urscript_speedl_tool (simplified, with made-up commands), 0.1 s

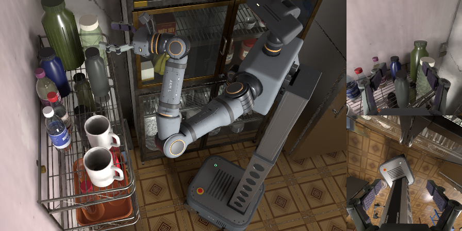R 369 1459 1174, 0 100 0, 83 0 55, 106. L -179 687 801, -96 7 26, 26 1 96, 88. Camera 2326, 3 81 58, 100 -4 0

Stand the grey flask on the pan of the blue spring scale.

right: speedl(in_tool([0.007, -0.005, 0.002, 0.00, 0.00, 0.00]), a=5)
right: rq_move(0)
left: speedl(in_tool([-0.028, 0.036, 0.003, 0.74, 0.00, -0.09]), a=5)
left: rq_move(43)
